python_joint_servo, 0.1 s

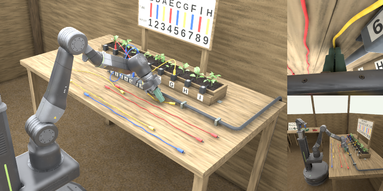R joints 7 32 84 -43 52 -96, 609 -240 18, 22 -57 -79, 93 37 -1, 1. Torso joints 187. Base. Camera -504 -1163 866, 63 59 -50, 70 -71 4
arm.servo_j([0.128, 0.563, 1.461, -0.748, 0.914, -1.669])
arm.gripper.move(0.001)
torso.move(0.187)
base.move(0.000, 0.000, 0.000)

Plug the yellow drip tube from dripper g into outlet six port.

arm.servo_j([0.117, 0.550, 1.483, -0.763, 0.949, -1.595])
arm.gripper.move(0.000)
